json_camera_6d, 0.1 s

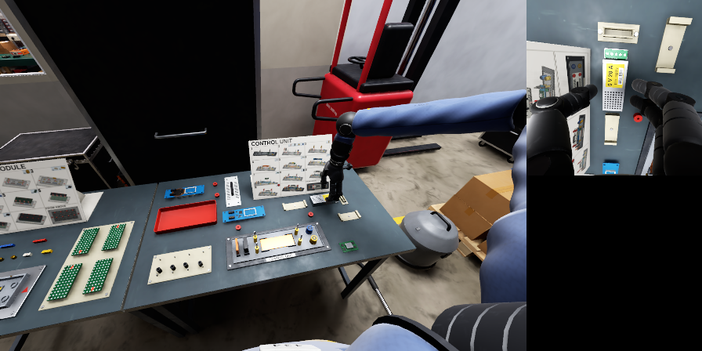R 312 77 943, 1 73 69, 19 67 -72, 57, tips 0 -40 177, 15 39 178, -15 39 178. Base. Head -12 43. Camera 779, 0 -73 -68
{"arm": {"position": [0.312, 0.077, 0.943], "rotation": [0.982, -0.135, 0.134, 0.190, 0.672, -0.715], "gripper": 0.057, "thumb": [0.000, -0.040, 0.177], "index": [0.015, 0.039, 0.178], "middle": [-0.015, 0.039, 0.178]}, "base": [0.000, 0.000, 0.000], "head": [-0.202, 0.749]}

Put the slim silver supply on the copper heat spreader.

{"arm": {"position": [0.312, 0.085, 0.951], "rotation": [0.982, -0.135, 0.134, 0.190, 0.673, -0.715], "gripper": 0.057, "thumb": [0.000, -0.041, 0.177], "index": [0.015, 0.039, 0.178], "middle": [-0.015, 0.039, 0.178]}, "base": [0.000, 0.000, 0.000], "head": [-0.204, 0.750]}
